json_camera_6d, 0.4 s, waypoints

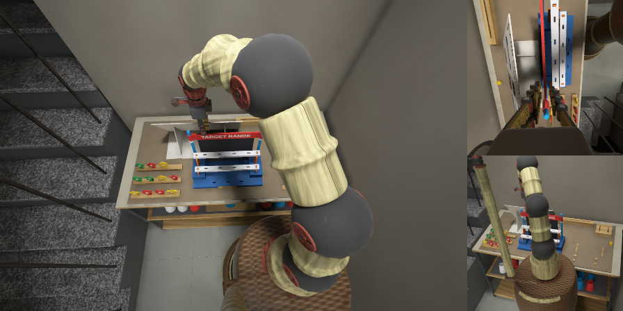R -127 -111 876, 0 48 88, 4 88 -48, 18. Base. Camera 1035, 0 -48 -88
{"arm": {"position": [-0.127, -0.111, 0.876], "rotation": [0.999, -0.038, 0.021, 0.043, 0.877, -0.478], "gripper": 0.018}, "base": [0.000, 0.000, 0.000]}

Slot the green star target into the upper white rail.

{"arm": {"position": [-0.144, -0.135, 0.829], "rotation": [0.999, -0.039, 0.019, 0.044, 0.876, -0.479], "gripper": 0.018}, "base": [0.000, 0.000, 0.000]}
